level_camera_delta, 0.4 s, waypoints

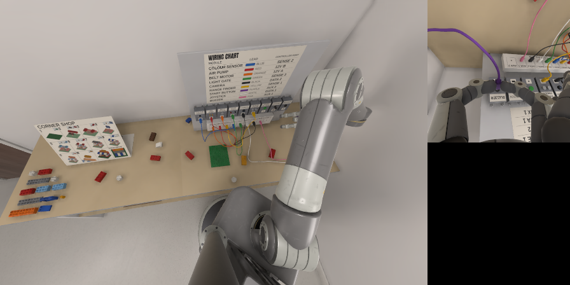R 505 684 530, -25 79 56, -95 -11 -28, 7, tips 0 -17 157, 30 126 155, 0 13 159, -30 125 157. Base. Head 33 62. Camera 924, 0 88 47, 100 0 0

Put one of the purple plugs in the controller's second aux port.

R424617514489500498493t500507496i500500500m500489495r500502499 B500500500
